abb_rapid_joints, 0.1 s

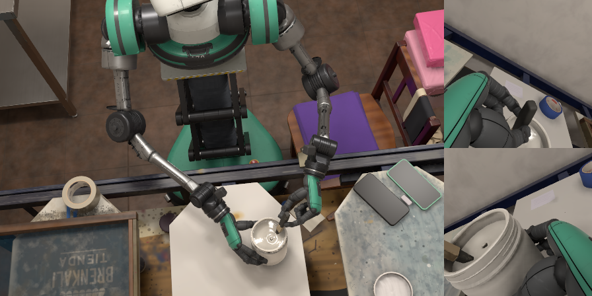R joints 55 10 -62 65 -151 19 -83, 645 136 82, 18 91 -38, 98 -20 0, 96, tips 14 -11 123, 21 105 125, 4 101 126, -13 100 122, -28 98 106. L joints 29 31 -7 100 52 -50 62, 625 197 206, 40 -83 -38, -90 -43 0, 4, tips 15 -34 123, 16 -61 125, 7 -44 63, -10 -42 56, -22 -42 51. Torso joints 328. Camera 1086 117 1657, -43 -5 -90, 8 99 -9
T_ROB_R: MoveAbsJ [54.8,10.0,-62.0,65.4,-150.8,18.6,-83.4], vmax, fine, tool0;
T_ROB_R: g_MoveTo 96.0;
T_ROB_R: Set_thumb [14.4,-10.7,123.4];
T_ROB_R: Set_index [20.9,104.7,124.5];
T_ROB_R: Set_middle [3.7,100.9,125.6];
T_ROB_R: Set_ring [-12.8,99.7,122.0];
T_ROB_R: Set_little [-28.0,97.9,105.7];
T_ROB_L: MoveAbsJ [28.6,31.0,-6.8,100.5,51.9,-49.6,62.5], vmax, fine, tool0;
T_ROB_L: g_MoveTo 4.0;
T_ROB_L: Set_thumb [15.0,-33.6,123.5];
T_ROB_L: Set_index [15.5,-60.7,124.5];
T_ROB_L: Set_middle [6.8,-44.5,63.0];
T_ROB_L: Set_ring [-9.9,-42.3,56.1];
T_ROB_L: Set_little [-21.9,-42.0,50.7];
Set_torso [328.4];

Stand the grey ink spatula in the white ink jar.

T_ROB_R: MoveAbsJ [55.0,9.8,-62.2,64.9,-150.5,18.6,-83.5], vmax, fine, tool0;
T_ROB_R: g_MoveTo 83.5;
T_ROB_R: Set_thumb [15.7,7.5,127.8];
T_ROB_R: Set_index [20.7,96.5,127.3];
T_ROB_R: Set_middle [3.7,95.0,125.8];
T_ROB_R: Set_ring [-12.8,98.4,122.2];
T_ROB_R: Set_little [-28.0,97.8,105.7];
T_ROB_L: MoveAbsJ [28.3,30.9,-6.9,99.9,52.1,-49.0,61.9], vmax, fine, tool0;
T_ROB_L: g_MoveTo 0.0;
T_ROB_L: Set_thumb [17.2,-52.6,116.2];
T_ROB_L: Set_index [18.6,-41.9,117.3];
T_ROB_L: Set_middle [6.8,-44.5,62.9];
T_ROB_L: Set_ring [-10.4,-41.8,56.8];
T_ROB_L: Set_little [-21.5,-42.0,50.5];
